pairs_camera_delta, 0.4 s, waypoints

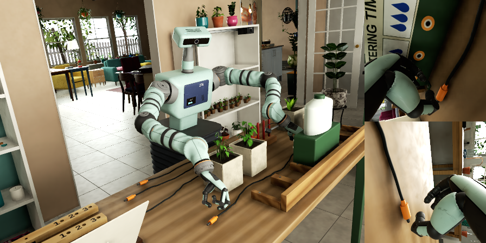R 97 272 885, -21 96 -19, 84 8 -54, 10, tips 14 23 91, 15 55 91, 5 37 62. L 543 96 1328, 43 69 59, -72 -14 68, 10, tips 14 -23 91, 15 -56 91, 5 -37 63. Base. Camera 564, -9 -95 -29

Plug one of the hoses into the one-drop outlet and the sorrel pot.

R: position x=+8 y=+40 z=+17 rotation rx=+0.0 ry=+0.0 rz=+0.1 grip=-1 thumb thumb_x=+0 thumb_y=+0 thumb_z=+0 index index_x=-1 index_y=-1 index_z=+0 middle middle_x=+0 middle_y=+0 middle_z=+0 | L: position x=+7 y=+39 z=+19 rotation rx=+0.1 ry=-0.5 rz=-0.2 thumb thumb_x=+0 thumb_y=+0 thumb_z=-1 index index_x=-1 index_y=+0 index_z=+0 middle middle_x=+0 middle_y=+0 middle_z=-1 | base forward=+0 left=+0 turn_left=+0.0
